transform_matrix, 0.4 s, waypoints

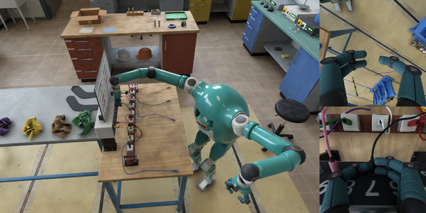R 555 -517 191, 0 0 -100, 44 90 0, 7, tips 0 -14 129, 12 11 129, -12 10 129. L 393 489 270, 0 0 -100, 2 100 0, 24, tips 0 21 129, 12 -20 130, -12 -20 130. Base. Camera 928 621 1300, -39 -59 -70, -83 56 -1
right matrix: -0.897 0.442 0.003 0.555 0.442 0.897 -0.004 -0.517 -0.005 -0.002 -1.000 0.191; gripper: 0.007; thumb: 0.000 -0.014 0.129; index: 0.012 0.011 0.129; middle: -0.012 0.010 0.129
left matrix: -1.000 0.024 -0.001 0.393 0.024 1.000 -0.001 0.489 0.001 -0.001 -1.000 0.270; gripper: 0.024; thumb: 0.000 0.021 0.129; index: 0.012 -0.020 0.130; middle: -0.012 -0.020 0.130
base: 0.000 0.000 0.000

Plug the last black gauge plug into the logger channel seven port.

right matrix: -0.908 0.418 0.003 0.560 0.418 0.908 -0.004 -0.521 -0.005 -0.002 -1.000 0.190; gripper: 0.000; thumb: 0.000 0.004 0.116; index: 0.012 -0.004 0.120; middle: -0.012 -0.004 0.121
left matrix: -1.000 0.022 -0.003 0.395 0.022 1.000 0.000 0.488 0.003 -0.001 -1.000 0.270
